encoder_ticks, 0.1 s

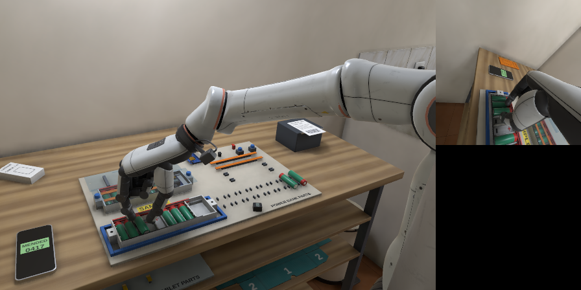R joints -31 -3 116 33 54 -86, 415 381 876, -4 14 -99, 24 96 12, 8, tips 21 46 177, 22 88 178, 9 61 97, -14 58 85, -31 57 77. Torso joints 294. Base. Camera -213 385 1360, 86 -23 -45, -24 -97 4
1696,2010,3369,2427,2660,1072,8,21,46,177,22,88,178,9,61,97,-14,58,85,-31,57,77,294,0,0,2048

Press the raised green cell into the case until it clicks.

1652,1978,3384,2335,2564,1327,7,21,46,177,22,87,178,9,61,100,-14,57,93,-30,57,78,294,0,0,2048
